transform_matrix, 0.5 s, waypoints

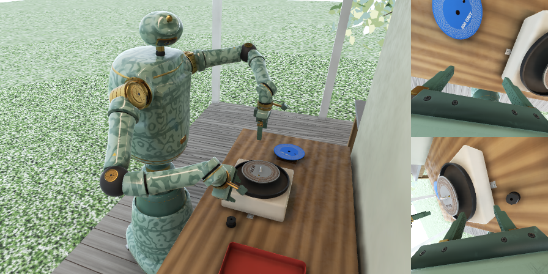R 472 -240 146, 20 62 -76, -3 -77 -63, 62. L 476 181 174, 0 0 -100, 0 -100 0, 110. Base. Camera 682 -1038 837, -33 80 -50, 93 37 0
right matrix: 0.979 -0.028 0.204 0.472 -0.150 -0.774 0.615 -0.240 0.141 -0.632 -0.762 0.146; gripper: 0.062
left matrix: 1.000 0.001 0.000 0.476 0.001 -1.000 0.001 0.181 0.000 -0.001 -1.000 0.174; gripper: 0.110
base: 0.000 0.000 0.000

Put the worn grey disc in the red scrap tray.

right matrix: 0.917 -0.083 0.390 0.463 -0.390 -0.400 0.830 -0.192 0.087 -0.913 -0.399 0.177
left matrix: 1.000 0.001 0.000 0.477 0.001 -1.000 0.001 0.181 0.000 -0.001 -1.000 0.174
